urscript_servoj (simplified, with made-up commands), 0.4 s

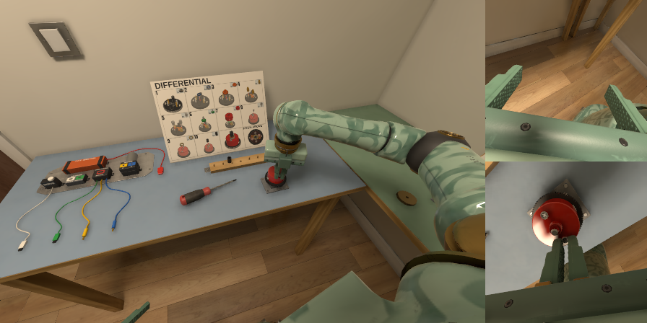R joints 63 61 -59 113 112 -115 -60, 449 -313 880, 1 0 -100, -57 -82 -1, 7. L joints -16 44 -31 113 82 -19 126, 290 134 698, 45 -73 -52, -82 -57 9, 110. Torso joints 286. Base. Camera 160 -36 1323, 63 -32 -71, -45 -89 0
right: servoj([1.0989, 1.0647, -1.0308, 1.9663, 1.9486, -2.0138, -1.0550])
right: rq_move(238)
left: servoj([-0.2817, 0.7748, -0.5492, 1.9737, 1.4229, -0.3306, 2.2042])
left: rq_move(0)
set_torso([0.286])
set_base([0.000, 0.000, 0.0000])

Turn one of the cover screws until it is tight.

right: servoj([1.1019, 1.0618, -1.0320, 1.9572, 1.9595, -2.0178, -1.0582])
right: rq_move(203)
set_base([0.000, 0.000, -0.0002])
